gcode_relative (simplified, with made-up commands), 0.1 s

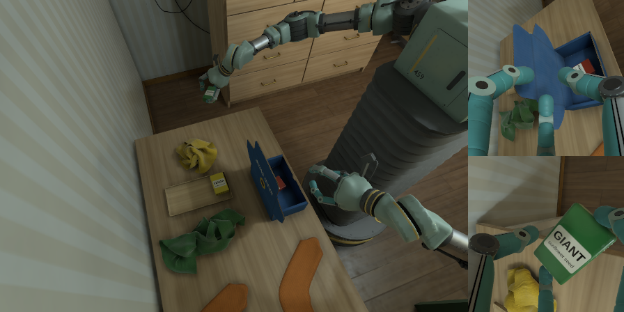R 669 -506 139, 47 -33 -82, -67 47 -57, 69, tips 0 -17 146, 53 32 147, -42 24 147. L 539 106 309, 21 -82 -53, -97 -12 -19, 30, tips 0 23 147, 20 -12 147, -20 -11 146. Base. Camera 868 320 935, -19 -49 -85, -92 38 -1

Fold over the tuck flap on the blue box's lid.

T1 G91 G1 X-0.5 Y0.1 Z0.4 A0.0 B0.0 C0.0 S54.1
T2 G91 G1 X-0.6 Y0.1 Z0.3 A0.0 B0.0 C0.0 S30.8
